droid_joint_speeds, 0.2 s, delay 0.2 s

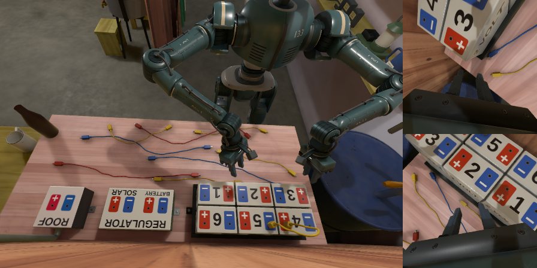R joints 93 44 -103 101 79 -53 10, 538 -130 184, 36 29 -88, 77 -63 10, 39. L joints 92 30 -102 95 64 -80 -4, 555 150 179, 40 19 -90, -87 -23 -43, 30. Torso joints 486. Base. Camera 764 -301 836, -49 4 -87, -2 100 6

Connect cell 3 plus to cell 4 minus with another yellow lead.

[-0.06, 0.23, -0.07, 0.27, 0.00, -0.07, -0.26, 0.64, -0.01, -0.07, -0.24, 0.15, -0.16, -0.15, -0.30, 0.73, 0.000, 0.000, 0.000, 0.00]
